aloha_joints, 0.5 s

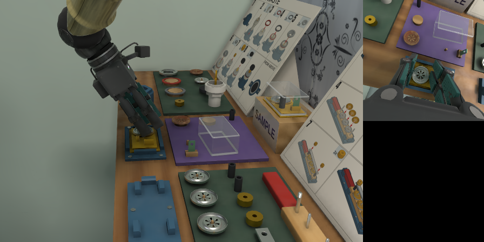R joints 116 -19 69 110 76 72 129, 469 353 45, 53 4 -85, 7 -100 0, 40. Torso joints 519. Camera 476 -387 369, 8 91 -41, 100 -8 2
[2.030, -0.325, 1.199, 1.923, 1.334, 1.255, 2.250, 0.36, 0.519]

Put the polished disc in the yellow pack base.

[2.030, -0.325, 1.198, 1.923, 1.335, 1.255, 2.250, 0.49, 0.519]
